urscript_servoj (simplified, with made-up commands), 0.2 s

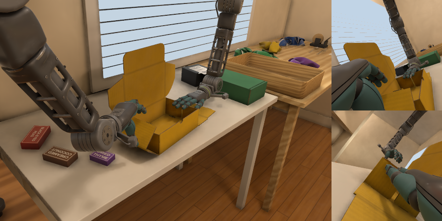R joints 19 37 -114 58 18 58 -3, 91 -145 732, -2 62 -79, -3 79 62, 30, tips 55 104 74, 26 144 96, 4 153 102, -18 145 97. L joints -16 62 -76 92 20 49 -3, 51 179 851, 13 -62 -77, -41 67 -62, 89, tips 15 5 125, 21 -99 125, 4 -99 125, -12 -99 121. Torso joints 636. Base. Camera -450 680 1271, 56 -69 -46, -77 -64 4
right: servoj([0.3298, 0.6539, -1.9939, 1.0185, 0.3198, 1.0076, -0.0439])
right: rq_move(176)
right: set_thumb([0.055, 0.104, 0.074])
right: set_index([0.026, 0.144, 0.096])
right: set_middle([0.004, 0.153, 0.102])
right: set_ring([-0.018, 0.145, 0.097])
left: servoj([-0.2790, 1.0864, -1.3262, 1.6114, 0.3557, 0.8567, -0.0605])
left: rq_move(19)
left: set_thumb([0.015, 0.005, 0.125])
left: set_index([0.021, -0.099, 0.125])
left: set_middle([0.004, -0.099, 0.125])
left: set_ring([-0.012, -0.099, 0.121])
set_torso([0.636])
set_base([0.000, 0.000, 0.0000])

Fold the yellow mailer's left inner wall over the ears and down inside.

right: servoj([0.3283, 0.6536, -1.9959, 1.0238, 0.3191, 0.9651, -0.0536])
right: rq_move(214)
right: set_index([0.033, 0.133, 0.107])
right: set_ring([-0.022, 0.139, 0.103])
left: servoj([-0.1746, 1.0324, -1.3790, 1.4689, 0.1937, 0.9955, 0.0327])
set_base([0.000, 0.000, 0.0002])
